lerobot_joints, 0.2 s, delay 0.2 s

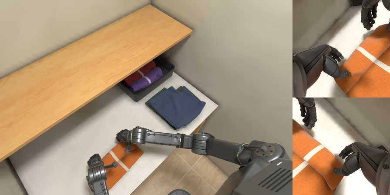R joints 35 6 -48 72 12 -62 39, 576 9 74, -5 8 -100, 99 16 -3, 39, tips 13 14 104, 18 65 105, 4 65 105, -11 65 102, -24 67 92. L joints 23 21 -28 85 24 -62 17, 569 163 73, -5 -7 -100, -99 16 4, 39, tips 13 -13 104, 18 -65 106, 3 -65 106, -10 -66 102, -23 -67 91. Torso joints 841. Base. Camera 240 185 1078, 39 -40 -83, -69 -73 3
{"right_j1.pos": 35.1, "right_j2.pos": 5.9, "right_j3.pos": -47.8, "right_j4.pos": 72.3, "right_j5.pos": 12.0, "right_j6.pos": -61.9, "right_j7.pos": 38.7, "right_grip.pos": 48, "right_thumb_x.pos": 12.7, "right_thumb_y.pos": 13.6, "right_thumb_z.pos": 104.3, "right_index_x.pos": 17.7, "right_index_y.pos": 65.0, "right_index_z.pos": 105.1, "right_middle_x.pos": 3.8, "right_middle_y.pos": 65.4, "right_middle_z.pos": 104.8, "right_ring_x.pos": -10.8, "right_ring_y.pos": 65.4, "right_ring_z.pos": 102.4, "right_little_x.pos": -23.6, "right_little_y.pos": 66.8, "right_little_z.pos": 91.5, "left_j1.pos": 23.2, "left_j2.pos": 21.1, "left_j3.pos": -27.6, "left_j4.pos": 84.9, "left_j5.pos": 23.6, "left_j6.pos": -62.0, "left_j7.pos": 16.8, "left_grip.pos": 49, "left_thumb_x.pos": 12.5, "left_thumb_y.pos": -13.1, "left_thumb_z.pos": 104.3, "left_index_x.pos": 17.7, "left_index_y.pos": -65.1, "left_index_z.pos": 105.5, "left_middle_x.pos": 3.1, "left_middle_y.pos": -64.8, "left_middle_z.pos": 105.6, "left_ring_x.pos": -10.5, "left_ring_y.pos": -65.6, "left_ring_z.pos": 101.7, "left_little_x.pos": -23.3, "left_little_y.pos": -67.1, "left_little_z.pos": 91.5, "t1.pos": 841.1, "forward.pos": 0.0, "left.pos": 0.0, "turn_left.pos": 0.0}

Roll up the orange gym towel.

{"right_j1.pos": 37.6, "right_j2.pos": 4.2, "right_j3.pos": -47.2, "right_j4.pos": 66.9, "right_j5.pos": 13.1, "right_j6.pos": -59.5, "right_j7.pos": 37.0, "right_grip.pos": 49, "right_thumb_x.pos": 12.9, "right_thumb_y.pos": 12.9, "right_thumb_z.pos": 104.2, "right_index_x.pos": 17.7, "right_index_y.pos": 64.9, "right_index_z.pos": 105.1, "right_middle_x.pos": 3.4, "right_middle_y.pos": 66.1, "right_middle_z.pos": 105.2, "right_ring_x.pos": -10.8, "right_ring_y.pos": 65.5, "right_ring_z.pos": 102.4, "right_little_x.pos": -23.5, "right_little_y.pos": 66.9, "right_little_z.pos": 91.5, "left_j1.pos": 26.4, "left_j2.pos": 19.8, "left_j3.pos": -27.9, "left_j4.pos": 79.9, "left_j5.pos": 24.3, "left_j6.pos": -60.6, "left_j7.pos": 15.2, "left_grip.pos": 49, "left_thumb_x.pos": 12.4, "left_thumb_y.pos": -13.2, "left_thumb_z.pos": 104.3, "left_index_x.pos": 17.5, "left_index_y.pos": -65.3, "left_index_z.pos": 104.7, "left_middle_x.pos": 3.1, "left_middle_y.pos": -64.7, "left_middle_z.pos": 105.7, "left_ring_x.pos": -10.6, "left_ring_y.pos": -65.1, "left_ring_z.pos": 101.9, "left_little_x.pos": -23.3, "left_little_y.pos": -67.3, "left_little_z.pos": 91.5, "t1.pos": 841.1, "forward.pos": -14.4, "left.pos": 0.0, "turn_left.pos": 0.0}
